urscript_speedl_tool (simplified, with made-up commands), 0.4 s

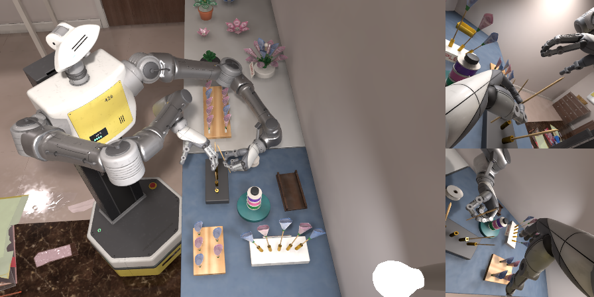R -122 1119 791, -5 89 -45, 98 -5 -21, 104, tips 9 -10 133, 25 112 135, 7 113 135, -11 113 131. L -32 1245 885, -97 24 4, 3 -4 100, 0, tips 18 -42 122, 19 -58 124, 7 -47 75, -11 -45 66. Base. Camera 1397, -2 79 61, 100 3 0

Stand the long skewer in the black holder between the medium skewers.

right: speedl(in_tool([0.000, 0.000, 0.000, 0.00, 0.00, 0.00]), a=5)
right: rq_move(0)
right: set_thumb([0.000, 0.000, 0.000])
right: set_index([0.000, 0.000, 0.000])
right: set_middle([0.000, 0.000, 0.000])
right: set_ring([0.000, 0.000, 0.000])
left: speedl(in_tool([0.055, -0.009, 0.072, -0.02, 0.50, 0.01]), a=5)
left: rq_move(254)
left: set_thumb([0.000, 0.000, 0.000])
left: set_index([0.000, 0.000, 0.000])
left: set_middle([0.000, 0.000, 0.000])
left: set_ring([0.000, 0.000, 0.000])
set_base([0.000, 0.000, 0.000])
